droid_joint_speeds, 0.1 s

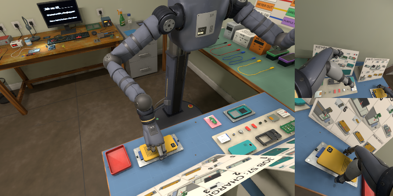R joints -11 62 0 102 50 -49 18, 470 -464 33, 0 0 -100, 100 -5 0, 90, tips 15 -5 124, 24 100 125, 6 100 125, -10 40 66, -21 39 60. L joints 56 28 -24 103 -120 77 -109, 607 80 398, 5 -83 -55, -99 -10 5, 96, tips 15 12 123, 21 -106 124, 4 -106 125, -13 -107 122, -28 -104 102. Torso joints 723. Base. Camera 793 -621 680, -68 26 -69, 41 91 -5

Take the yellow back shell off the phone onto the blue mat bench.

[0.01, -0.01, -0.01, 0.00, -0.01, 0.00, 0.00, 0.07, 0.000, 0.000, 0.000, 0.000, 0.000, 0.000, 0.000, 0.000, 0.000, 0.000, 0.000, 0.000, 0.000, 0.000, 0.000, 0.00, 0.00, 0.00, 0.00, 0.00, 0.00, 0.00, 0.00, 0.000, 0.000, 0.000, 0.000, 0.000, 0.000, 0.000, 0.000, 0.000, 0.000, 0.000, 0.000, 0.000, 0.000, 0.000, 0.000, 0.000, 0.000, 0.00]
